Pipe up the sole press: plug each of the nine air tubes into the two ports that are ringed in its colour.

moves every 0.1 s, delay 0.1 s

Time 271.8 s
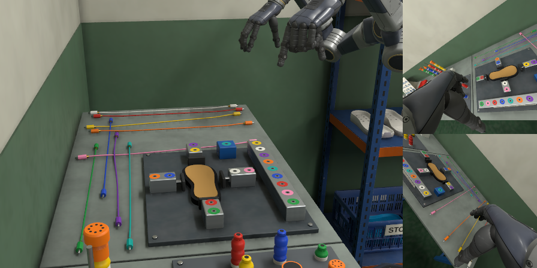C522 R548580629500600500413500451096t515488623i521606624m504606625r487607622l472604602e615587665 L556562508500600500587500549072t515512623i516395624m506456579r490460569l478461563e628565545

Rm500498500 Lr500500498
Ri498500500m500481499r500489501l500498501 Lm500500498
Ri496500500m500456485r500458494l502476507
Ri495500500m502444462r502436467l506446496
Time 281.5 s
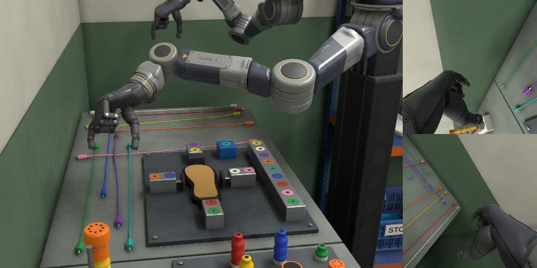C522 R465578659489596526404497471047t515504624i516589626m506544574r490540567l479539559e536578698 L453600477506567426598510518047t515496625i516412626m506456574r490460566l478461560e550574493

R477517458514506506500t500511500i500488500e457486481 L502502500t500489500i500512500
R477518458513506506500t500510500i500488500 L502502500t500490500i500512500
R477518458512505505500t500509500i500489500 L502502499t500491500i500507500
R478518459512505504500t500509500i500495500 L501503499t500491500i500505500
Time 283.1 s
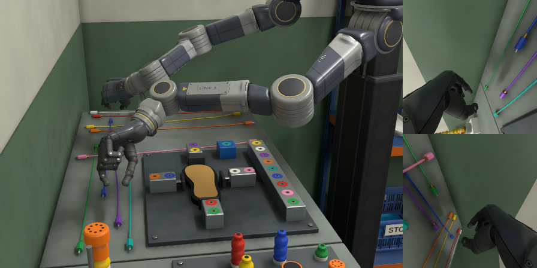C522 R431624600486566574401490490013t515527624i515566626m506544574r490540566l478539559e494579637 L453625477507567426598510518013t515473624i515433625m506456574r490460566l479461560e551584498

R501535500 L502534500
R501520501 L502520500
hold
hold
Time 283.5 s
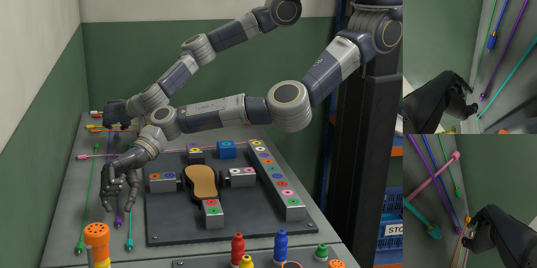C522 R430639599486566573401490490013t515527625i515566626m506544574r490540566l478539559e497585633 L453639477507567426598510518013t515473624i515433625m506456574r490460566l479461560e551588502

R502499500
hold
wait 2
R502498500
hold
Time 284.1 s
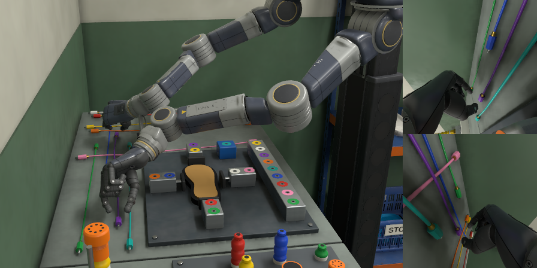C522 R430639599486567573401490490013t515527625i515566626m506544574r490540566l478539559e497585633 L453640477506567426598510518013t515473624i515433625m506456574r490460566l479461560e551588502

hold
hold
R500510501500500501500t500504499i501496499 L501510500t500496499i500503499
R499519501t500509498i501491498m500500498r500500498l501500499 L500519499t501485496i502514496m500500498r500500498l500500498
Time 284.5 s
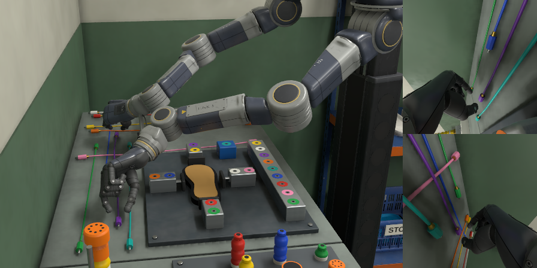C522 R430639599485567573401490490013t515527624i515566626m506544574r490540566l478539559e497585633 L453640477506567426598511518013t515473624i515433625m506456574r490460566l479461560e551588502

R499518501t500504499i500496499m499500500r501500500l501500500 L500518500t500495499i500504499m501500500r500500499l500500499
R500511501t501507498i501493498m500500498r500500498l500500499 L501511500t501485496i502514496m500500498r500499498l500500498
R501506500t500496501i499504501m500500501r500500501l500500501 L502506501t501503501i499498501m500500501r500500501l500500501
R502503500i499505501 L502503500t503493498i501508497m500500498r500500499l500500499
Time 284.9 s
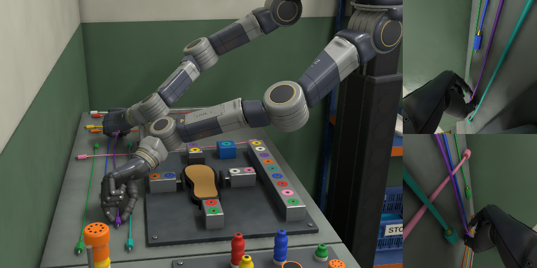C522 R430646600485566573401489490003t513534623i516560624m506544573r490540565l479539559e499588631 L453646477506566425598511518001t513464622i516440624m506456573r490460564l478461558e550589506

Rt503494502i499505501 Lt504487495i502516494m500500497r500500497l501499497
Rt504493503m500500501 L502502499500500499500t504490497i502512496r500500497l501499497
R501502501i500501500 L502502500t505492498i502510497m500500497r500500497l501499498
Rt505492502 L502502500500500500500t504494499i501507498m500500497r500500497l500500498
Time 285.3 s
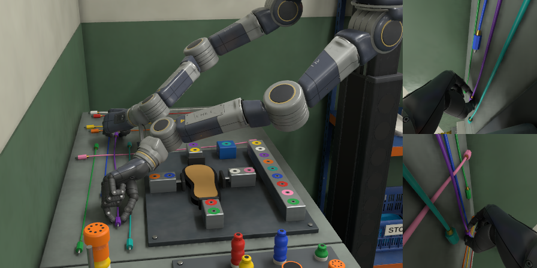C522 R430646599485566573401489489006t512533624i515564625m506544574r490540566l479539560e499588631 L453646477506566425598510518001t513464622i516441624m506456570r490460562l479460556e550589506

Rt506492502 Lt504497500i500505499m500500497l500500498
Rt507492502 Lt504500501i500502500m500500497r500500497l500500498
Lt504501501i500501500m500500497r500499498l500499498
Rt505502501i500496500 Lt505499500i501504499l500499499
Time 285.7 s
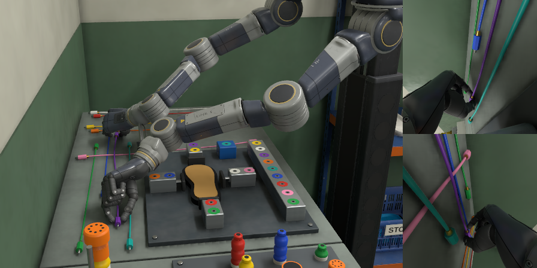C522 R429646599485566573401489489008t512531624i515564625m506544575r490540566l479539560e499588630 L453646477506566425598511517002t513465623i516440624m507456567r490460559l479460553e550589506

Rt503504500 Lt505494498i501509497r499498499
Rt503505500i500496500 Lt506490497i502513495m500499499l500500499
Rt503506500i500496500 Lm500499499r500499499l500499499
Ri500499500 Lt505489497i502513496m500499498r500499498
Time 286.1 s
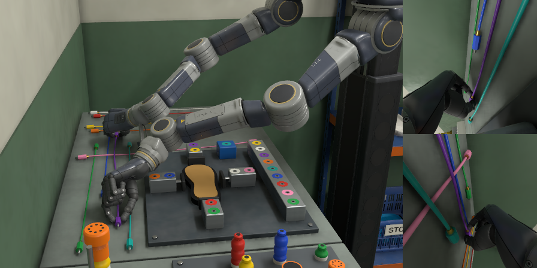C522 R430646599485566573401489490003t511534624i515561625m506544574r490540566l479539560e499588630 L453646477506566425598510517001t513464623i516441624m507456565r490458558l478459552e550589506

Rt504504499i500497499 Lt506488497
Rt505510497i502491497m500500497r500500498l500500498 Ll500500499
Rt506516494i503484494r500500497l501500497
Rt505516494i503484494m500500497
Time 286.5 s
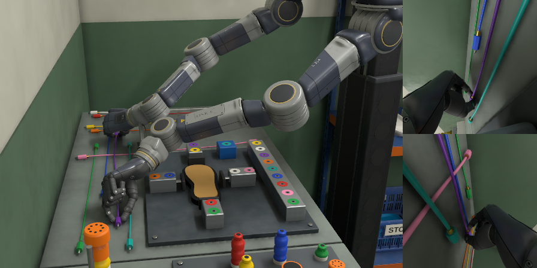C522 R430646599485566573401489490001t511536624i516560625m506544573r490540565l479539559e499588631 L453646477506566425598510517001t513464623i516441624m507455563r490457556l478458551e550589506

R501501500t505516494i503483494m500500497r500500497l501501497 L502501499
R501500500m500500497r500500497 L501500499
R501498500t504515495i502484494m500500497l500500498 L501499499
R502495500m500500497r500500497l500500498 L502496500e499496497
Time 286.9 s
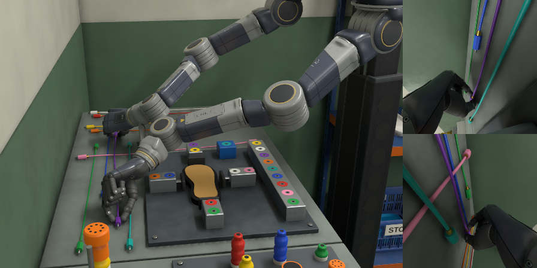C522 R430646600485566573401489490000t513537624i517560625m506544569r490540561l479540555e499588631 L453646477506566425598510517001t514464623i516441624m507455563r490457556l478458551e550589506

R501489499m500500497l500500498 L502490501
R501484498t503510497i502490497m500500497r500501497l500501498 L501484502t503491497i501509497
R502479497t502507498i501493498m500500497l500501498e495491499 L501479504t500496499i500504499
R502480497m500500497e495489499 L502480504t499497499i500503499
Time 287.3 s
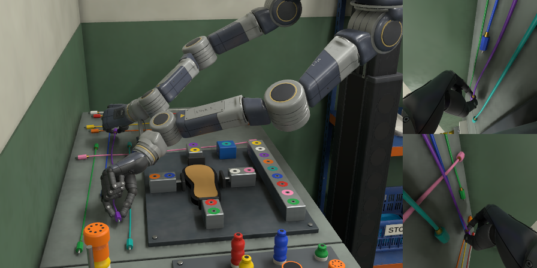C522 R430641599485567573401489490001t513536624i516560625m506544566r490541558l479540553e498587632 L453641477506566425598510517002t518465624i516441624m507455563r490457556l478458551e550588504

R502488498t502507498m500501498r499501499l500501499 L501488502
L501496500t499495499i501506499m500500501r500500501l501500501
hold
hold
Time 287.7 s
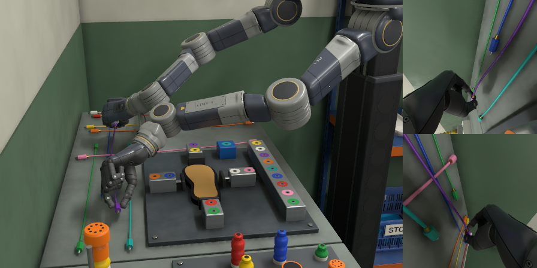C522 R430637598485567573401489490002t513536624i516560625m507545563r490542557l478542551e497584632 L453637478507566425598510518003t517466624i516441625m507455563r490457557l478458551e550587502

R501477500 L501477501t500493498i501507498
R501455500t502508498i501491498r500501499 L502455501t500492498r500500499
R502446500t502510497i502490497 L504446502t500490497i501509497m500500499l500500499
R504448499t502512496i502488496e491477505 L505449504t500489497i502511496e499483488
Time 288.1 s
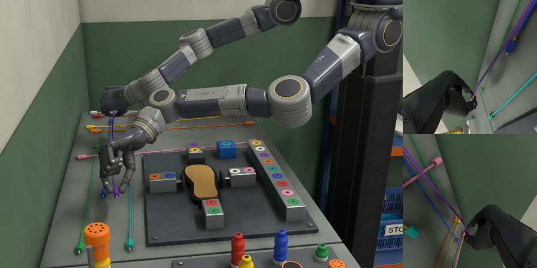C522 R430625598485567573401489490002t513536624i516560626m507545563r490542557l478542551e495580634 L453625478506566425598510517002t516465624i516441625m507455564r490457557l478458552e551584499

R505450497498498499500t502509497i502491497m500500499r500501499e492476507 L508450508503501500500t500491498i502509497e500483486
R507453496495496499500i501492497e495480511 L512453512506503500500t500492498e504486485
R509461494491492498500e498487517 L517461516510505501500t500491497i501509497e509492485
R511470494488490497500e501493522 L519469518512506501500t500489496i501511496
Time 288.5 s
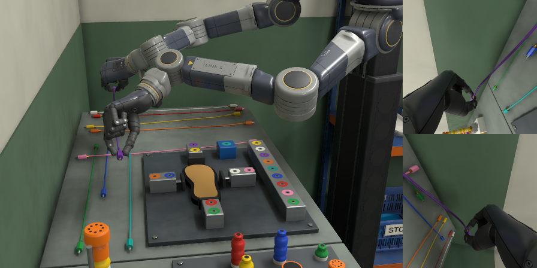C522 R432604596482571568402489485002t512535624i516559625m507545563r490543556l478542551e492571639 L456604483503571430598510515002t516465624i517442625m507455563r490457556l478458551e552578492

R511478494487489496500e503498522 L519477519513506500500t501487495i502513495
R510483494487488496500e504501521 L518483519514506500500t501485495i502515495
R510487494487488495500e505503520 L518488518514507500500t502483494i503516494
R510489494487489495500 L518490518514507499500t501481494i503518493
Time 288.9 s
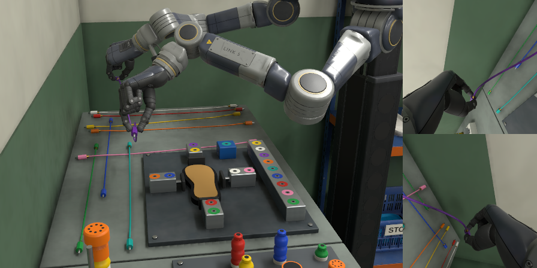C522 R436596593477584549405491470002t513536624i516559625m507545562r490543556l478542551e493569649 L464596492496584445599509507001t516465624i516442625m507455563r490457556l478458551e558577487

R511491493487489494500 L518491518514507499500
R511492494488489494500 L518492518514507499500t501485495i503515494
R510493494488488493500 L519493518514507498500t501491497i502510497r500499499
R509494494488488493500 L518494518514507498500t501492497i501509497
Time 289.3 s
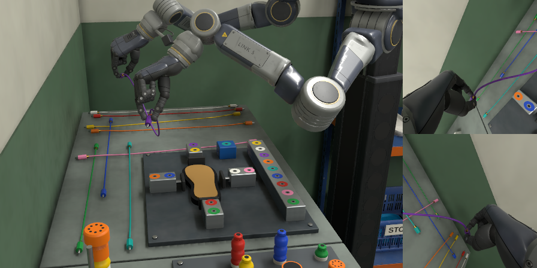C522 R440592589478593529411493455002t512536624i516559625m507545562r490543556l478542551e495572656 L471592501492593465600508497001t515464624i516442625m507455563r490457556l478458551e562581484

R509495494488489492500 L518495518514507498500t501492497i500508497
R509496493489489492500 L518496517514506497500i501508497e507505498
R509496493490489492500 L518496518513506497500t501491497i501509497
R509497493490488491500 L518496518513507497500t501492498i501508498
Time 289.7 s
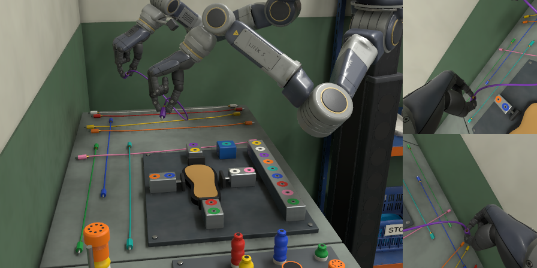C522 R445590585488599507420495440002t512536624i516559625m507545562r490543556l478542551e499577661 L480590511493599488599506488002t515465624i516442625m507455563r490457555l478458551e567584483

R509497494490488490500t501509498e503505503 L518497518514507496500
R509497494490489490500 L517498518514507496500i501508497
R509498493491489490500 L517499518513507496500
R508499492491488489500 L517498518513507495500
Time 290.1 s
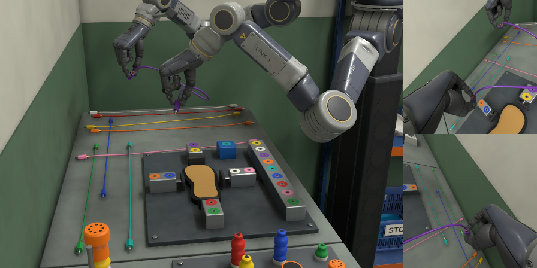C522 R448589582501600494430496429002t512535624i516559625m507545562r490543556l478542551e500579662 L486590518497600507598505479002t515466624i516442625m507455563r490457555l478458551e568588484

R508499492491488489500 L517499518513507495500
R509499493492489489500 L517499518513507495500
R509500493493489488500 L517500519513507494500
R508500492493488488500 L517500519513507494500
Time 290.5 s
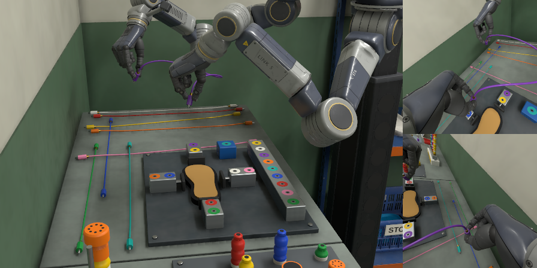C522 R452589578520596483443498418002t511536624i516559625m507545562r490543556l478542551e500581659 L493589527506596526595503469002t515466624i516442625m507455563r490457555l478458551e570592486

R508500492494488488500 L517501518512507494500e504508505
R508500492495488488500 L516501518512507494500e503507505
R508501491495489487500 L516502518512507494500
R509503491495489487500 L517503519512507493500
